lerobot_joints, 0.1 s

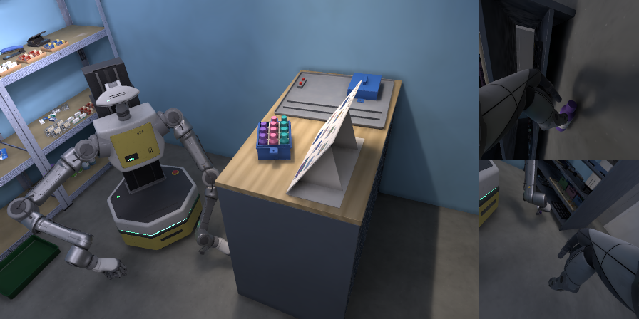R joints 35 72 -55 108 94 -43 -40, 549 -326 327, 0 0 -100, 34 94 0, 31, tips 13 18 134, 16 83 135, 7 47 80, -11 44 71. L joints 38 18 -98 53 14 -81 93, 543 282 48, -24 61 -75, -93 -36 0, 16, tips 15 -28 134, 17 -74 136, 7 -47 80, -11 -44 71. Torso joints 255. Base. Camera 1709 -146 1700, -71 33 -62, 49 87 -11
{"right_j1.pos": 35.2, "right_j2.pos": 71.7, "right_j3.pos": -54.9, "right_j4.pos": 108.1, "right_j5.pos": 94.4, "right_j6.pos": -43.5, "right_j7.pos": -39.6, "right_grip.pos": 30, "right_thumb_x.pos": 13.2, "right_thumb_y.pos": 18.0, "right_thumb_z.pos": 134.1, "right_index_x.pos": 16.4, "right_index_y.pos": 83.4, "right_index_z.pos": 135.0, "right_middle_x.pos": 6.9, "right_middle_y.pos": 47.1, "right_middle_z.pos": 79.9, "right_ring_x.pos": -10.8, "right_ring_y.pos": 43.5, "right_ring_z.pos": 71.0, "left_j1.pos": 37.5, "left_j2.pos": 18.2, "left_j3.pos": -97.5, "left_j4.pos": 53.0, "left_j5.pos": 14.2, "left_j6.pos": -81.4, "left_j7.pos": 92.6, "left_grip.pos": 16, "left_thumb_x.pos": 14.9, "left_thumb_y.pos": -28.2, "left_thumb_z.pos": 133.8, "left_index_x.pos": 16.5, "left_index_y.pos": -74.1, "left_index_z.pos": 135.7, "left_middle_x.pos": 7.0, "left_middle_y.pos": -47.2, "left_middle_z.pos": 79.9, "left_ring_x.pos": -11.1, "left_ring_y.pos": -43.5, "left_ring_z.pos": 71.1, "t1.pos": 254.7, "forward.pos": 0.0, "left.pos": 0.0, "turn_left.pos": 0.0}

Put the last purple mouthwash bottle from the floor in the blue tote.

{"right_j1.pos": 35.2, "right_j2.pos": 71.7, "right_j3.pos": -54.9, "right_j4.pos": 108.1, "right_j5.pos": 94.4, "right_j6.pos": -43.5, "right_j7.pos": -39.6, "right_grip.pos": 30, "right_thumb_x.pos": 13.0, "right_thumb_y.pos": 17.9, "right_thumb_z.pos": 134.1, "right_index_x.pos": 16.5, "right_index_y.pos": 83.4, "right_index_z.pos": 135.0, "right_middle_x.pos": 6.9, "right_middle_y.pos": 47.2, "right_middle_z.pos": 79.6, "right_ring_x.pos": -10.8, "right_ring_y.pos": 43.9, "right_ring_z.pos": 70.8, "left_j1.pos": 37.6, "left_j2.pos": 16.2, "left_j3.pos": -98.1, "left_j4.pos": 49.9, "left_j5.pos": 15.0, "left_j6.pos": -81.9, "left_j7.pos": 91.3, "left_grip.pos": 15, "left_thumb_x.pos": 14.6, "left_thumb_y.pos": -28.1, "left_thumb_z.pos": 133.8, "left_index_x.pos": 16.4, "left_index_y.pos": -73.0, "left_index_z.pos": 135.7, "left_middle_x.pos": 7.0, "left_middle_y.pos": -47.3, "left_middle_z.pos": 80.0, "left_ring_x.pos": -11.1, "left_ring_y.pos": -43.8, "left_ring_z.pos": 70.5, "t1.pos": 254.7, "forward.pos": 0.0, "left.pos": 0.0, "turn_left.pos": 0.0}
